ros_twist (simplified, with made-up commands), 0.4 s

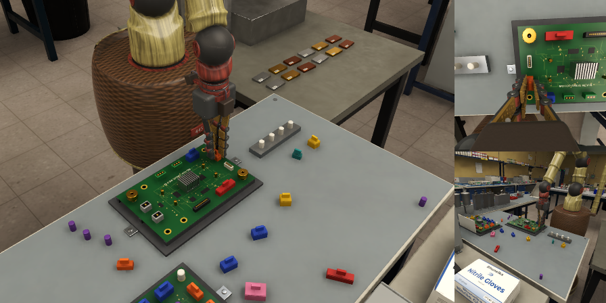R 410 -131 931, 0 0 -100, 0 -100 0, 13. Base. Camera 994 -690 1610, -53 55 -65, 71 70 1

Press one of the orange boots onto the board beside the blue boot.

twist: {linear: {x: -0.002, y: -0.001, z: -0.022}, angular: {x: 0.00, y: 0.00, z: 0.00}}
gripper: {position: 0.000}
cmd_vel: {linear: {x: 0.000, y: 0.000}, angular: {z: 0.000}}
